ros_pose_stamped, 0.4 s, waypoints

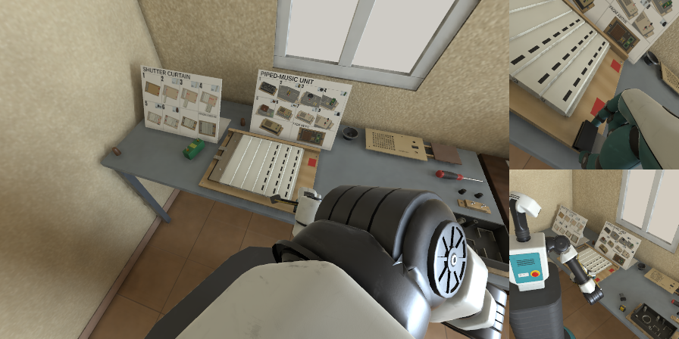R 180 -400 837, 0 1 -100, 51 -86 -1, 21, tips 14 22 124, 15 72 125, 6 45 62, -10 43 56, -22 42 51. Base. Head -42 54. Camera 41 -52 1542, 44 -39 -81, -67 -74 0
pose: {position: {x: 0.1802, y: -0.3998, z: 0.8373}, orientation: {x: -0.964, y: -0.267, z: 0.000, w: 0.005}}
gripper: {position: 0.0213}
thumb: {thumb_x: 0.0138, thumb_y: 0.0222, thumb_z: 0.1244}
index: {index_x: 0.0147, index_y: 0.0716, index_z: 0.1254}
middle: {middle_x: 0.0062, middle_y: 0.0455, middle_z: 0.0625}
ring: {ring_x: -0.0099, ring_y: 0.0430, ring_z: 0.0561}
little: {little_x: -0.0220, little_y: 0.0418, little_z: 0.0506}
base: {forward: 0.0000, left: 0.0000, turn_left: 0.000}
head: {pan: -0.732, tilt: 0.944}

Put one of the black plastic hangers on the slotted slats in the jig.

pose: {position: {x: 0.1921, y: -0.3912, z: 0.8294}, orientation: {x: -0.965, y: -0.262, z: 0.004, w: 0.013}}
gripper: {position: 0.0061}
thumb: {thumb_x: 0.0151, thumb_y: 0.0401, thumb_z: 0.1205}
index: {index_x: 0.0170, index_y: 0.0541, index_z: 0.1214}
middle: {middle_x: 0.0062, middle_y: 0.0455, middle_z: 0.0624}
ring: {ring_x: -0.0100, ring_y: 0.0432, ring_z: 0.0561}
little: {little_x: -0.0216, little_y: 0.0419, little_z: 0.0505}
